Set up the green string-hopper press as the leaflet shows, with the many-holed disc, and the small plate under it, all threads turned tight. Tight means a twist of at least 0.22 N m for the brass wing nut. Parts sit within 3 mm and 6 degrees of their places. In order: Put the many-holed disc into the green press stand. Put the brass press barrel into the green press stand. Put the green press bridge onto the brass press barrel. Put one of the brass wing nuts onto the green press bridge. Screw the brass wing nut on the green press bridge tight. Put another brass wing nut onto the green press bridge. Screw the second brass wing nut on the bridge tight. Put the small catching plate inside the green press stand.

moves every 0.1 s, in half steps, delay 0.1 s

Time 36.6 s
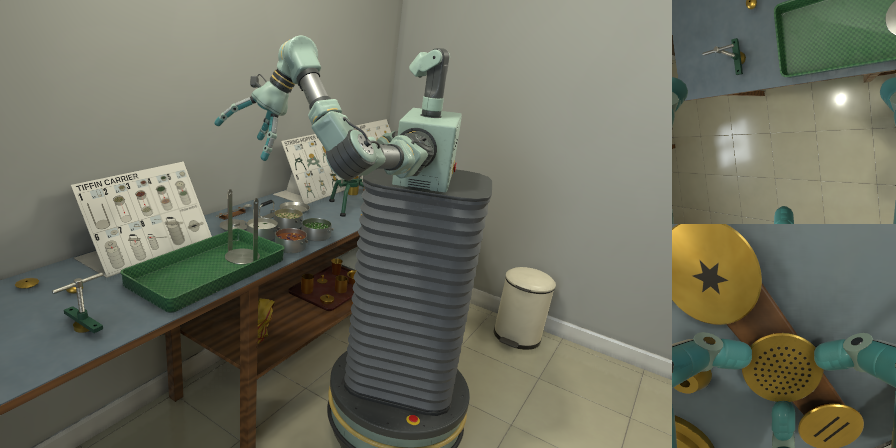C522 R568697846500600500404500529049t500467636i528516635m472516634e609599803 L449578568451587500525514596142t500582647i571459647m429459647e513576533

R492396485504490501500
R486376474510486503500e554434488
R481366467515482506500
R474362458523478508500
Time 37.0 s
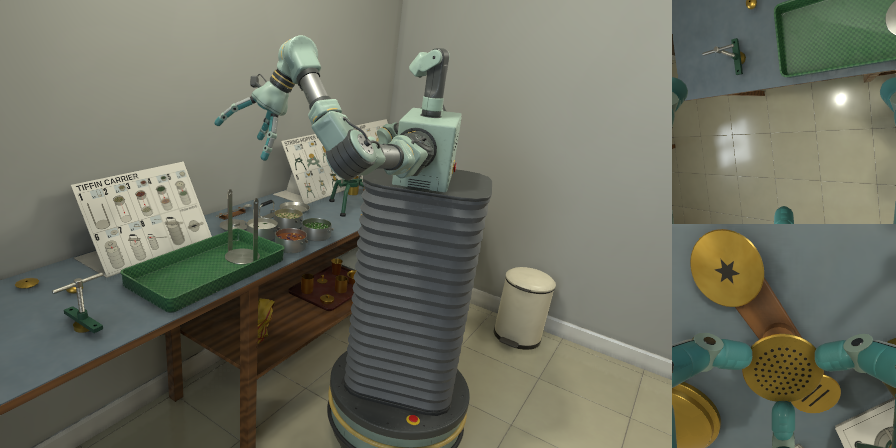C522 R567684845499600502403499525049t500467636i528516635m472516635e614591802 L449578569451587500525514596142t500582647i571459647m429459647e513576533

R471362453527478508500
R466364446527478508500
R462368444527478508500
R457372437521476505500
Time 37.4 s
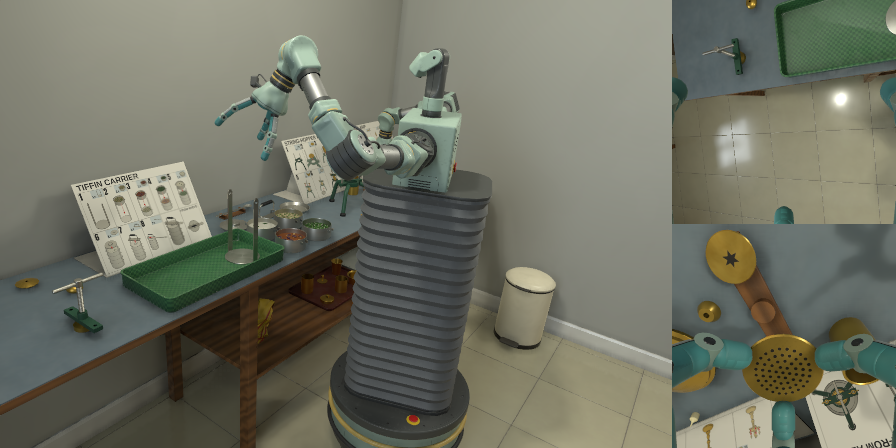C522 R563663839494599515401492513049t500467636i528516635m472516635e624580798 L449578568451587500525514596142t500582647i571459647m429459647e513576533

R452378432516478500500e511478492
R445388423507478497500
R438398416497478493500
R429416408487478490500
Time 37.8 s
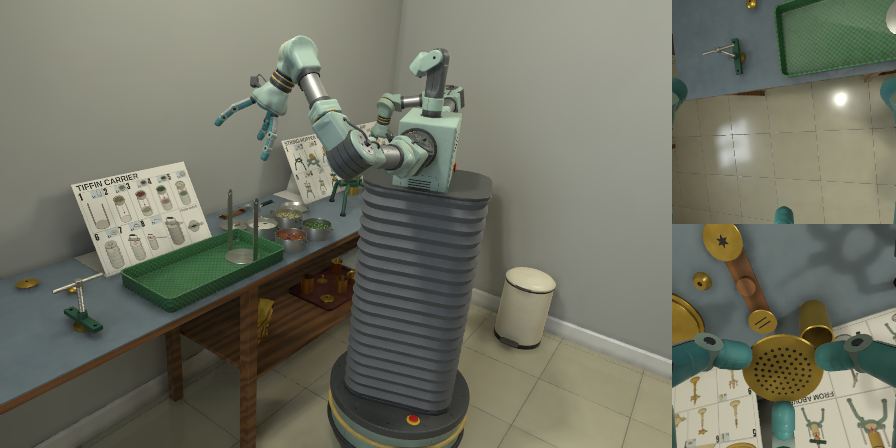C522 R554642827491597524400491499049t500467636i528516635m472516635e626575796 L449578568451587500525514596142t500582647i571459647m429459647e513576533

R424432401480476487500
R422458399476478486500
R424480399474480486500
R426506400474480488500e370628529
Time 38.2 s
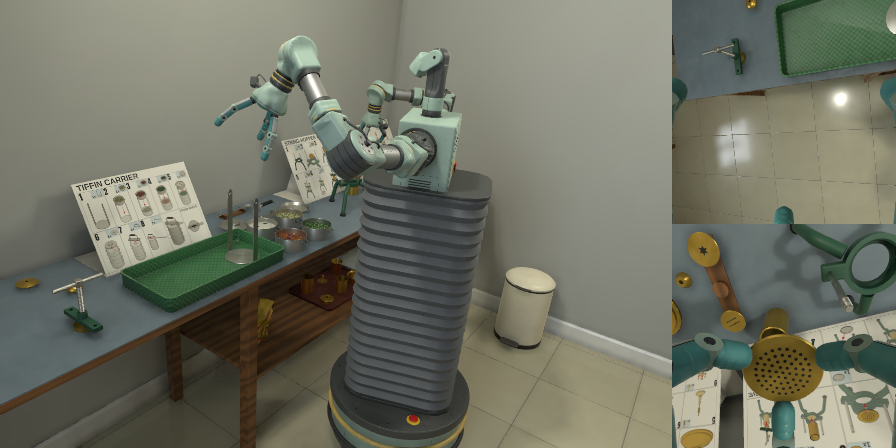C522 R542632812495599514401497486049t500467636i528516635m472516635e612587802 L449578568451587500525514596142t500582647i571459647m429459647e513576533

R427528398475482490500e378600516
R435536409483482493500e404560506
R449538425490484497500e429536501
R469528453494490497500e457514502
